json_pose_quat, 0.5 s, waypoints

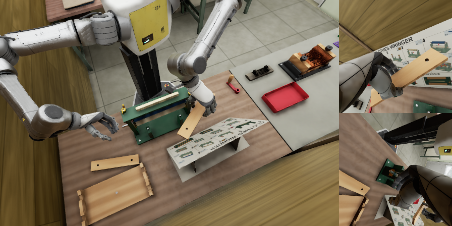R 420 -488 1046, 70 18 -70, -60 68 -42, 29, tips 15 28 134, 25 73 135, 6 73 135, -11 74 132. L 601 -128 1069, 0 1 -100, -96 -27 0, 45, tips 13 -18 134, 25 -79 135, 7 -79 135, -11 -79 132. Base. Camera 775 -413 1687, -36 26 -90, 65 75 -5
{"right": {"position": [0.420, -0.488, 1.046], "rotation": [0.383, -0.391, 0.834, -0.074], "gripper": 0.029, "thumb": [0.015, 0.028, 0.134], "index": [0.025, 0.073, 0.135], "middle": [0.006, 0.073, 0.135], "ring": [-0.011, 0.074, 0.132]}, "left": {"position": [0.601, -0.128, 1.069], "rotation": [0.005, -0.797, 0.603, 0.003], "gripper": 0.045, "thumb": [0.013, -0.018, 0.134], "index": [0.025, -0.079, 0.135], "middle": [0.007, -0.079, 0.135], "ring": [-0.011, -0.079, 0.132]}, "base": [0.000, 0.000, 0.000]}

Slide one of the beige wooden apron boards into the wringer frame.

{"right": {"position": [0.437, -0.475, 1.029], "rotation": [0.469, -0.518, 0.714, -0.047], "thumb": [0.014, 0.028, 0.134], "index": [0.024, 0.073, 0.135]}, "left": {"position": [0.567, -0.205, 1.014], "rotation": [0.003, -0.669, 0.744, 0.002], "gripper": 0.030, "thumb": [0.015, -0.061, 0.120], "index": [0.022, -0.056, 0.129], "middle": [0.006, -0.064, 0.129], "ring": [-0.011, -0.073, 0.130]}}
